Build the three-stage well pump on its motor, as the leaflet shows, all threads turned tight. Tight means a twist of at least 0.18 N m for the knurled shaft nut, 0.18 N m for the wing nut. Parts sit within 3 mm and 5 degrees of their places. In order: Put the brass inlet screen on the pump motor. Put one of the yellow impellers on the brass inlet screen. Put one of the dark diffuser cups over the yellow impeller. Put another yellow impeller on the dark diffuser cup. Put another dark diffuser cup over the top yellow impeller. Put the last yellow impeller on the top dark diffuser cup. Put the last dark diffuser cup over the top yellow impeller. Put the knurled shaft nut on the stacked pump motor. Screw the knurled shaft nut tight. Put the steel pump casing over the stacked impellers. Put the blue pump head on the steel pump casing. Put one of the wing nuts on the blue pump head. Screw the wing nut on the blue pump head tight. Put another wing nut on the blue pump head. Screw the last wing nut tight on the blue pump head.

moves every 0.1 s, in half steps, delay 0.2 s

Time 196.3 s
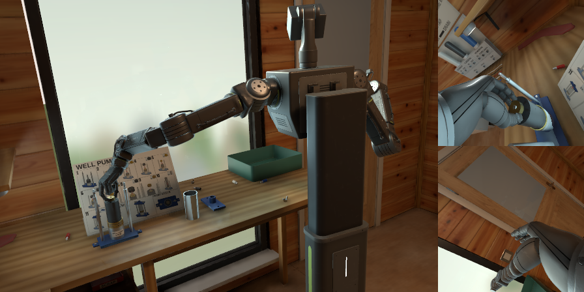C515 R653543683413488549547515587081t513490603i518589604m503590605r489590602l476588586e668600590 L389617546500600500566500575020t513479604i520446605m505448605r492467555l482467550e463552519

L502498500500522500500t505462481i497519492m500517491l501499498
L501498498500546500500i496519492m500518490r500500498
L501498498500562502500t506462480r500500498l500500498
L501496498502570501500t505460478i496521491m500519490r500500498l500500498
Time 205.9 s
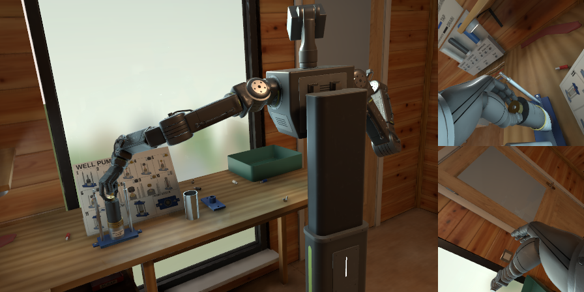C515 R653543683413488549547515587081t513490603i518589604m503590605r489590602l476588586e668600590 L389617546500600500561500579022t513480604i520446606m505445606r492466555l482467550e462552520

Lt505457477i496522490m499520489l501500498
L502498500500504500500l501500498
L502498500500524500500i495522490m498521489r500500498l501500498e510496479
L500498500500548500500t505459477i491519492r500500498
L501498498500564500500i491517492m497522488r500500498l500500498
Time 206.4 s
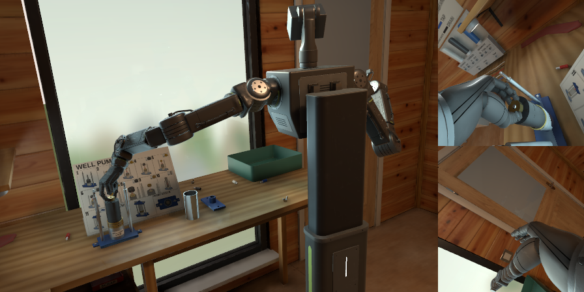C515 R653543683413488549547516587081t513490603i518589604m503590605r489590602l476588586e668600590 L389617546500600500562500579017t514477604i526449605m507446605r492466553l483467548e462552520

L503498495500572500500i494520490r500500498l500500498
L504498493500574502500
L503496493500574502500t502461478r500500498l500500498e546538452
L503496495500574502500e548548460
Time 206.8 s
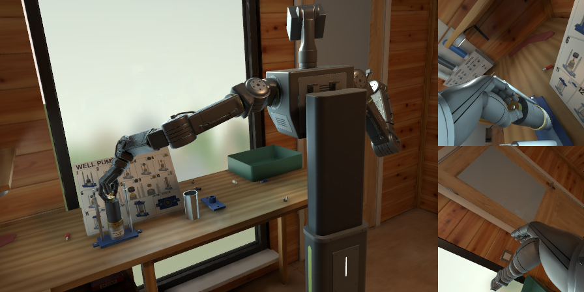C515 R653543684413488549547516587081t513490603i518589604m503590605r489590602l476588586e668600590 L389617546501600500582500557016t517476604i522449605m505446605r492466551l483467546e466553514

L501496496500572502500t497462478i497523489m500520489r500499498l500499499
L501496498500552502500t494462478l500499499
Lt491463479
L503496497500512500500
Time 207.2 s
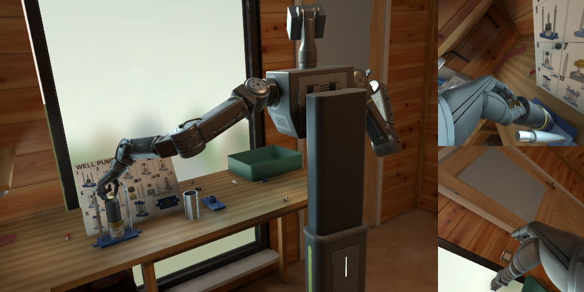C515 R653543683413488549547515587081t513490603i518589604m503590605r489590602l476588586e668599590 L389617546500600500599500515013t525474603i519447605m503450604r492466548l482467544e474560506

Lt488464479r499499499l500499499
hold
Lt487464479
Lt493480492i498512496m502509495
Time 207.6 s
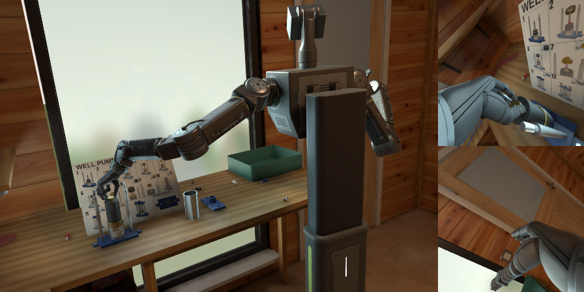C515 R653543684413488549547516587081t513490603i518589604m503590605r489590602l476588586e668599590 L389617546500600499600500507012t525473603i520447605m502450604r492465548l482466543e474560505

Lt501500500i500501500m500501500r501501501l500501501
Lt500501500i500499500m500499500
Lt499501500i500499500m499498500
Lt498501500i500499500m499497500
Lt498502500i500498500m499497500
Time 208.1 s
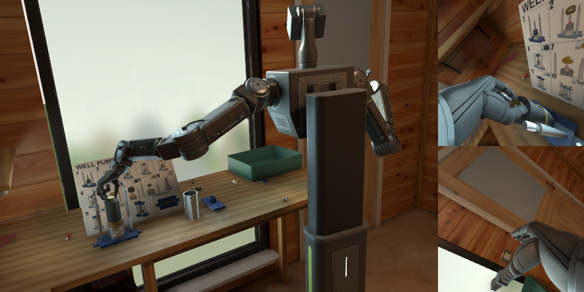C515 R653543683413488549547516587081t513490603i518589604m503590605r489590602l476588586e668599590 L389617546500600500600500507016t527476603i520445606m502449604r492466548l482466544e474560505

Lt493509501i500492500m501491501r500500502l500500501
Lt491510501i500492499m502491501r499499504l501501503
Lt487508501i500495500m502492501r499500504
Lt491502500m503496500l501501505
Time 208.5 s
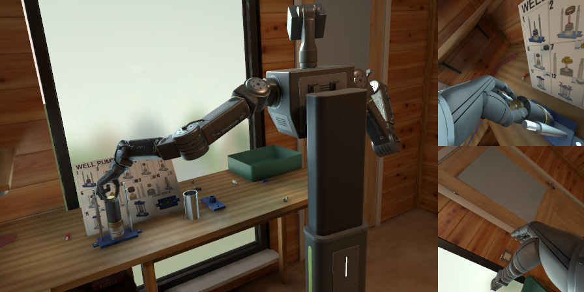C515 R653543683413488549547516587081t513490603i518589604m503590605r489590602l476588586e668599590 L389617546500600500600500507026t523480604i520440606m501443605r492466549l482466544e474560505

L500488502t495499500r500500502l500500503e504510501
L501468504r500500502e506514501
L503440503502500500500t500504500i500495500m501494500l500500501e508514498
L509414504502502500500t499511500i500489500m501489500r500500502l500500501
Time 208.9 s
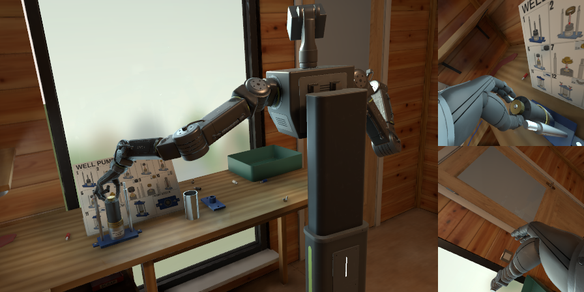C515 R653543683413488549547516587081t513490603i518589604m503590605r489590602l476588586e668600590 L389616546500600500600500507035t513485604i520437606m505438605r492466553l482467549e474560505

L528400506508506500500t499516500i500484500m500484500
L558398511516512500500t500516500i500485500m500485500
L590418518525518500500t500510500r500501501
L616450522533522501500e586538445
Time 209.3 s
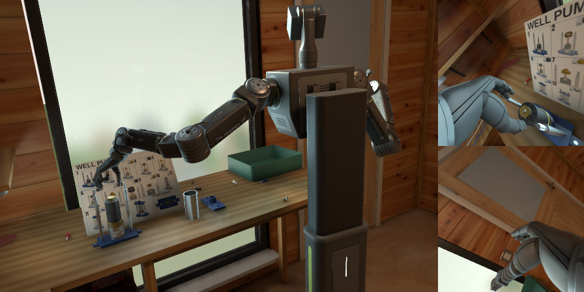C515 R653543683414488549547516587081t513490603i518589604m503590605r489590602l476588586e668600590 L392601547500600504600500504064t512499604i520422606m505423605r492466555l482467550e478562503

L633486526536526498500e603548447
L638516529540528497500e615554455
L639536531540528495500e622572476
L635550534539528493500e626582493
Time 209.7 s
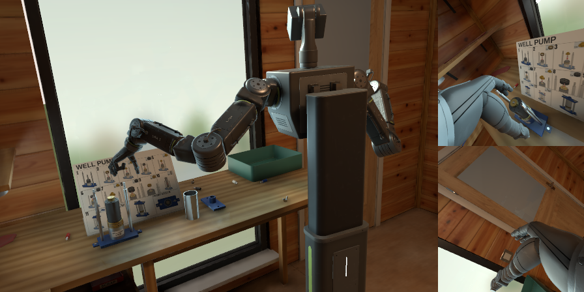C515 R653543683414488549547516587081t513490603i518589604m503590605r489590602l476588586e668600590 L409596551501598519600500493073t512503604i520418606m505418605r492466556l482467550e488567496

L632558537539526491500
L628566540537526489500
L623574541535524490500
L617580543533524490500
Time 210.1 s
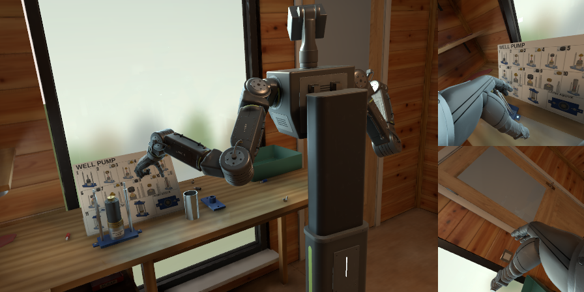C515 R653543683414488549547516587081t513490603i518589604m503590605r489590602l476588586e668600590 L433604558510591541597500476073t512503604i520418606m505418605r492466556l482467550e513581493

L607584543530520489500e588520508
L593588546524518490500e571518512
L574582542519512492500e551516515
L549568536511508495500e533520519
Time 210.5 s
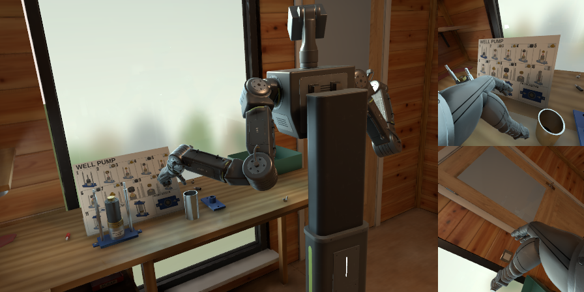C515 R653543683414488549547516587081t513490603i518589604m503590605r489590602l476588586e668600590 L451617565520582553594500465073t512503604i520418606m505418605r492466556l482467550e528585495

L528546524
L511526514
hold
L500504502
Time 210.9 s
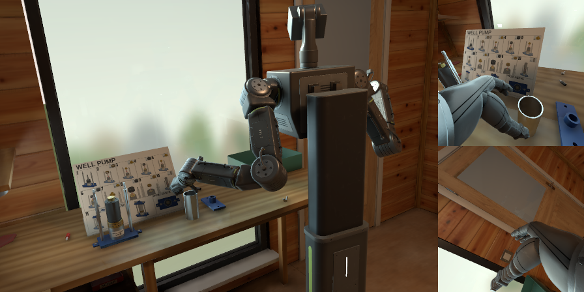C515 R653544683414488549547516587081t513490603i518589604m503590605r489590602l476588586e668600590 L458626570523579557592500462073t512503604i520418606m505418605r492466556l482467550e532588497

hold
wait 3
L498500499
L496500499
hold
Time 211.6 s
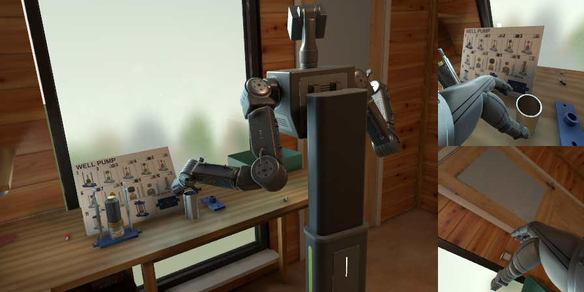C515 R653543683414488549547516587081t513490603i518589604m503590605r489590602l476588586e668600590 L458627570523579557592500462073t512503604i520418606m505418605r492466556l482467550e532588497

hold
hold
hold
L498506511
L497512521
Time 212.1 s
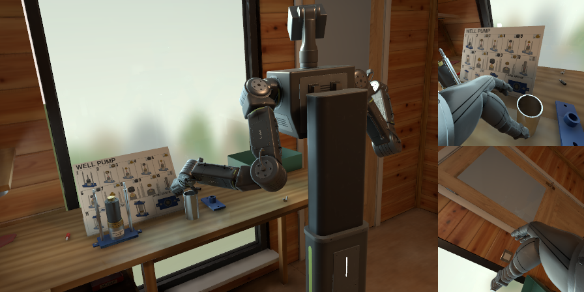C515 R653543683414488549547516587081t513490603i518589604m503590605r489590602l476588586e668600590 L458627570523579557592500462073t512503604i520418606m505418605r492466556l482467550e532588497

L499524533
L505532538e489514515
L509532537e490508509
L512530532e488502503
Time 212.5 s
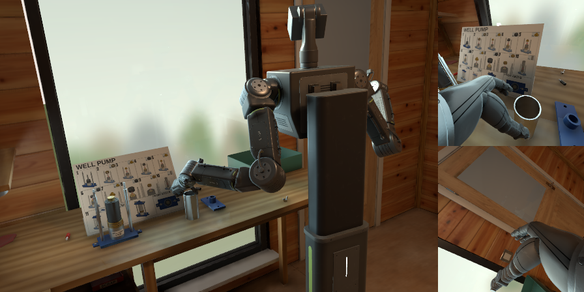C515 R653543683414488549547516587081t513490603i518589604m503590605r489590602l476588586e668600590 L457629573523579557592500462073t512503604i520418606m505418605r492466556l482467550e531590499

L510526524e490500500
L508522519e491498498
L505516511
hold
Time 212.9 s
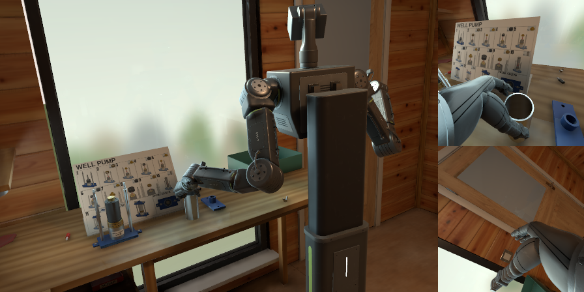C515 R653543683414488549547516587081t513490603i518589604m503590605r489590602l476588586e668600590 L459635579523579557592500462073t512503604i520418606m505418605r492466556l482467550e529591500

hold
L500500500
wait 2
Lt500494500i500504500m500506500
Lt500488500i500510500m500511500
Li500510500m500512500
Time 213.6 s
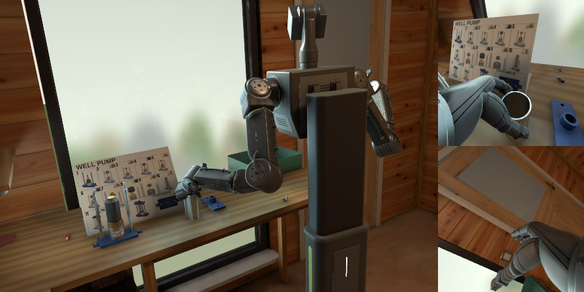C515 R653543683414488549547516587081t513490603i518589604m503590605r489590602l476588586e668600590 L460636580523579557592500462073t512503604i520418606m505418605r492466556l482467550e529591500

Lt500495500i500509499m500505500
Li500498500m500501500
Lt500492500i499500500m500503499r500500499
Lt501484499i499504500m500507499r500500497l501500498
Lt501480498i499508500m500509499
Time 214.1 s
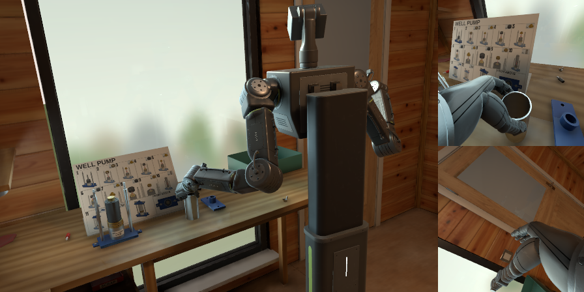C515 R653543683414488549547516587081t513490603i518589604m503590605r489590602l476588586e668600590 L459636580523579557592500462056t513495604i521425606m505427605r492466556l482467550e529591500

L500498500t501482498
L498496500t501481498i499509500m500511499r500500498l501500498e492492492
L498490499r500500498e489488488
L498482499r500500498l500500498e491488488
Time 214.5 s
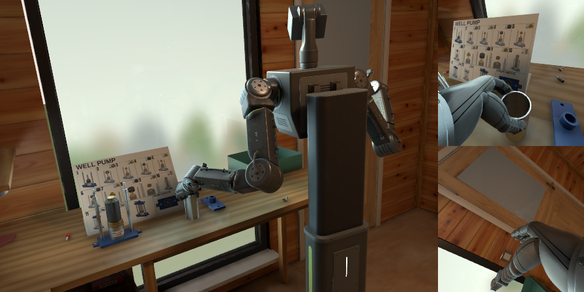C515 R653543683414488549547516587081t513490603i518589604m503590605r489590602l476588586e668600590 L460636580523579557592500462053t512492604i520426605m505427605r492467553l482467548e529591500

L500468498m500511498r500500498l500500498e495488489
L500454498
L495430495502496500500i500508500r500500498l500499498
L489408488502492500500
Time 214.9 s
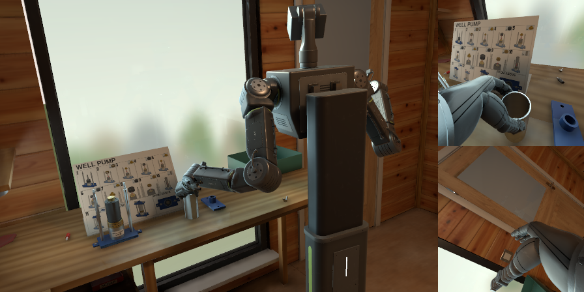C515 R653543683413488549547516587081t513490603i518589604m503590605r489590602l476588586e668599590 L459633579523579556592500462053t512493604i519427606m505427605r492467551l482467545e527589498

L476392477502486500500
L463384465500480500500t503481498r500499499l500499499
L450384452500472500500
L439390442500466500500
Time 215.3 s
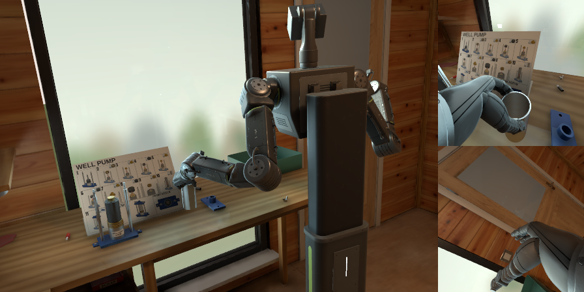C515 R653543683414488549547516587081t513490603i518589604m503590605r489590602l476588586e668599590 L457618577521579558594500466053t512493604i520427606m505427605r492467549l482466544e527586495

L429400434500460500500
L422412430500456500500r500499499l500499499
L417424427500454502500
L415434425500452502500
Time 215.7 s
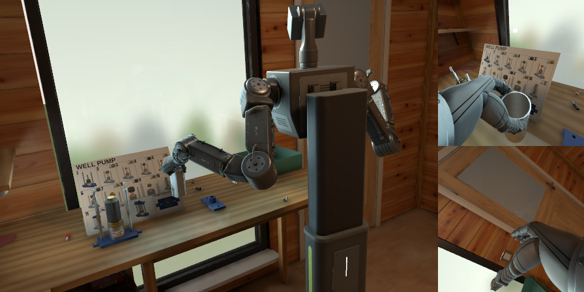C515 R653543683414488549547516587081t513490603i518589604m503590605r489590602l476588586e668599590 L446601568510579561599500485053t512493605i520427606m505427605r492466548l482466543e523583493

L413442426500452502500
L411450426500450500500r499499499
L411456428500450500500
L409462429500450500500e448488504
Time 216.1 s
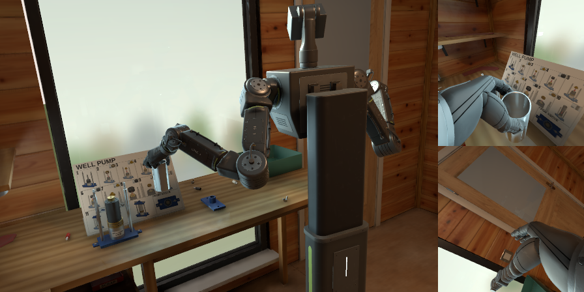C515 R653543683413488549547516587081t513490603i518589604m503590605r489590602l476588586e668599590 L434591558495579561600500508053t512493605i520427606m505427605r492465547l482465543e519582493

L408466431500450502500e445484503
L406472434500452502500e440484508
L406478440500452502500e436488517
L406486448500454500500
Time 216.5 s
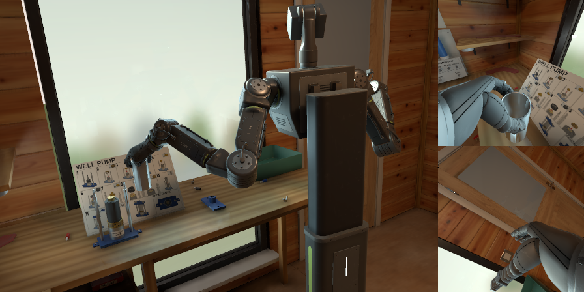C515 R653543683413488549547516587081t513490603i518589604m503590605r489590602l476588586e668600590 L417584545477579557593500538053t512493605i520427606m505427605r491464547l482465542e508580494

L416496464498462500500
L432508483498472500500
L456512498
L478508503
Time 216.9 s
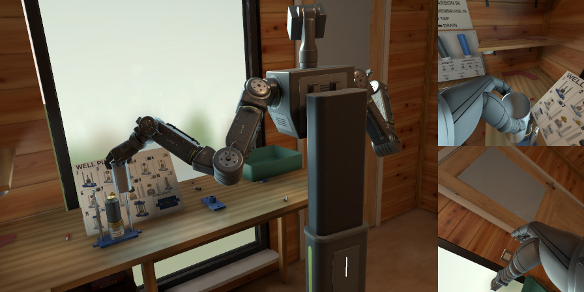C515 R653543683413488549547515587081t513490603i518589604m503590605r489590602l476588586e668599590 L401583537464579551581499558053t512493605i520427606m505427605r491464547l482465542e498579498

L492502502498496500500
hold
hold
hold
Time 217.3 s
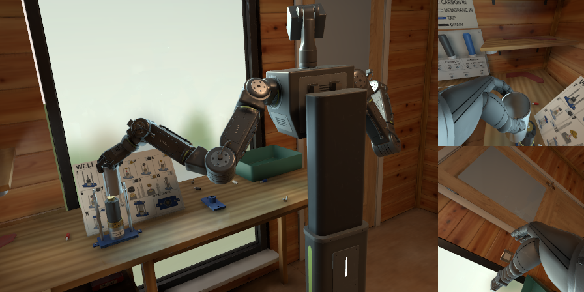C515 R653543683413488549547516587081t513490603i518589604m503590605r489590602l476588586e668599590 L397584537462579548578500562053t512493605i520427606m505427605r491464547l482465542e496579500

hold
hold
L504496501
L506496501
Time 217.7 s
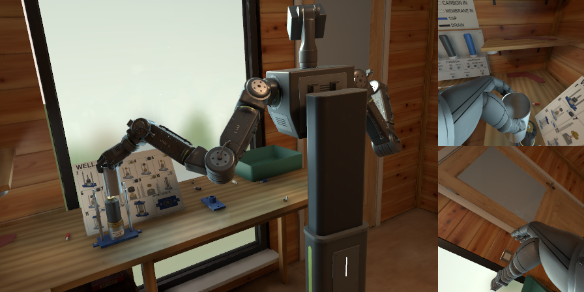C515 R653543683413488549547515587081t513490603i518589604m503590605r489590602l476588586e668599590 L397584537462579548578500563053t512493605i520427606m505427605r491464547l482465542e495579500

hold
hold
hold
L493500512
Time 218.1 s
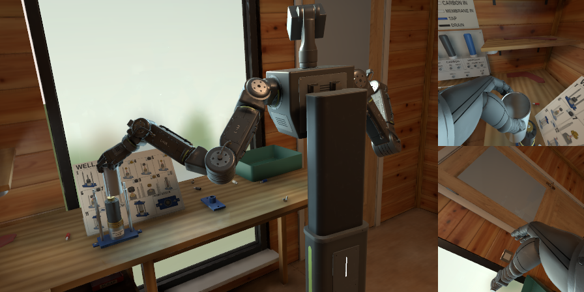C515 R653543683413488549547516587081t513490603i518589604m503590605r489590602l476588586e668599590 L397584537462579548578500563053t512493605i520427606m505427605r491464547l482465542e496579500

L481504525
L470510538
L466516541
L471528535e474500519
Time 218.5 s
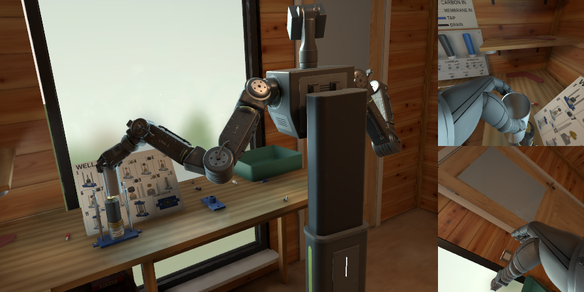C515 R653543683413488549547515587081t513490603i518589604m503590605r489590602l476588586e668599590 L394586540462579548578500563053t512493605i520427606m505427605r491464547l482465542e493579502

L480538527e487504513
L491540514
L497536507
L502528501
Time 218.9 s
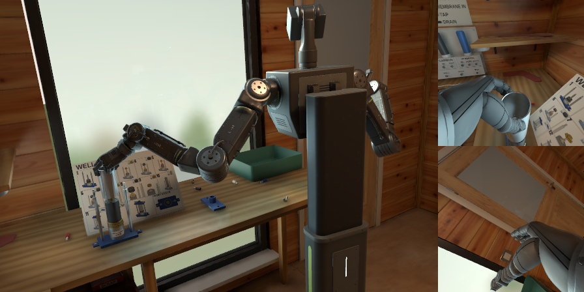C515 R653543683413488549547516587081t513490603i518589604m503590605r489590602l476588586e668600590 L390591545462579548578500563053t512493605i520427606m505427605r491464547l482465542e490579504

L504522499502500500500
L504512499
hold
hold
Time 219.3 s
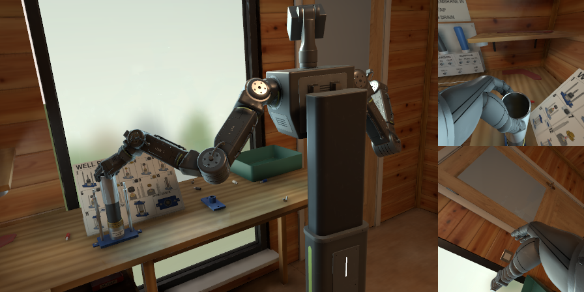C515 R653543683413488549547515587081t513490603i518589604m503590605r489590602l476588586e668600590 L390596545462579548578499563053t512493605i520427606m505427605r491464547l482465542e491581506

hold
L504496499
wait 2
L502512500
L502528500
L502546500
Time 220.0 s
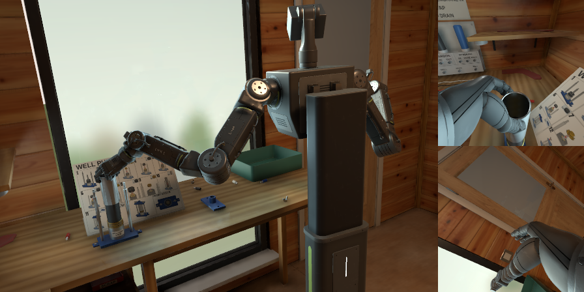C515 R653543683413488549547516587081t513490603i518589604m503590605r489590602l476588586e668600590 L390597545462579548578499563053t512493605i520427606m505427605r491464547l482465542e491581506

L504552499
L504556499e514514505
L504554499e512514506
L504550499e510512506
